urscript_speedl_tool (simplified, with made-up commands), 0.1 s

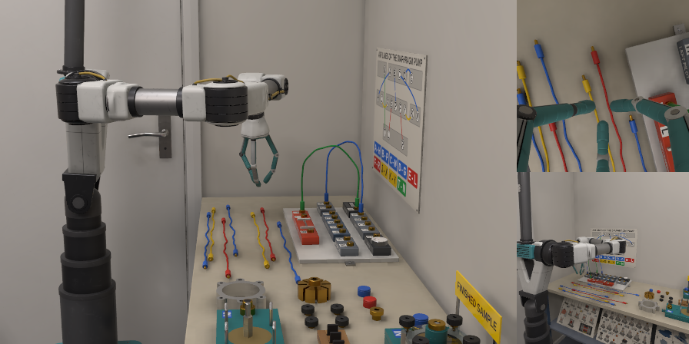R 4 459 1992, 8 98 19, 75 7 -66, 22, tips 0 -18 199, 15 9 199, -15 9 199. Base. Camera 583, 0 21 98, 100 0 0

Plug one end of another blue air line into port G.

speedl(in_tool([-0.054, -0.128, 0.073, 0.60, 0.23, 0.89]), a=5)
rq_move(223)
set_thumb([0.000, 0.000, 0.000])
set_index([0.000, 0.000, 0.000])
set_middle([0.000, 0.000, 0.000])
set_base([0.000, 0.000, 0.00])
